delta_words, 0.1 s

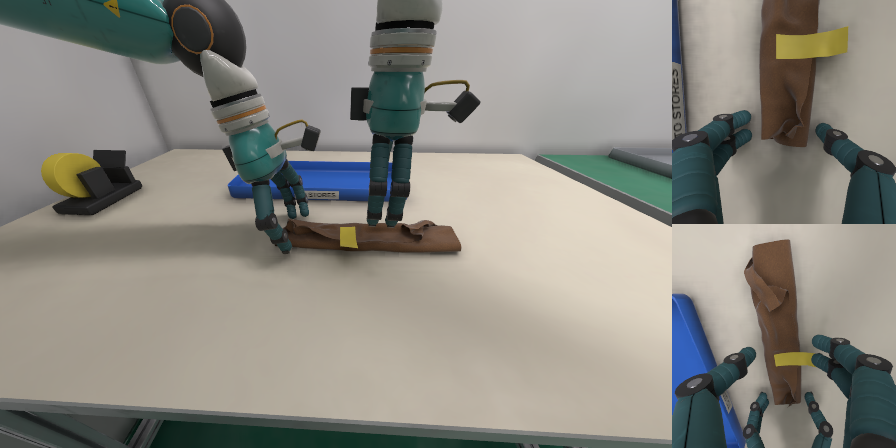R 62 147 272, 0 100 1, -11 1 -99, 62, tips 0 -40 146, 12 39 146, -12 39 147. L -70 199 289, 25 97 0, -7 1 -100, 71, tips 0 44 146, 12 -44 147, -12 -44 147. Base. Head 26 34. Camera 222, 0 56 83, 100 0 0

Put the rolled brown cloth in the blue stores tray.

R right 0 open 1t500500500i500500500m500500500 L down 1 tipaway 0 open 1t500501500i500499500 B500500500
